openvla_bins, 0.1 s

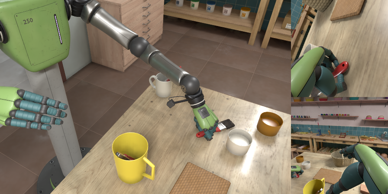R -222 25 567, 65 29 71, 74 1 -68, 96, tips 15 -12 123, 21 106 124, 4 106 125, -13 107 122, -28 104 102. L 241 156 1023, 20 69 69, -41 -58 70, 10, tips 17 -29 106, 18 -63 107, 6 -44 72, -10 -40 64, -21 -39 57. Camera 768, 0 -77 -64

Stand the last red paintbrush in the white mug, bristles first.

128 128 128 128 128 128 255 128 128 128 128 128 128 128 128 128 128 128 128 128 128 128 128 127 128 128 128 129 0 128 127 128 128 129 128 128 128 127 128 128 127 128 128 128
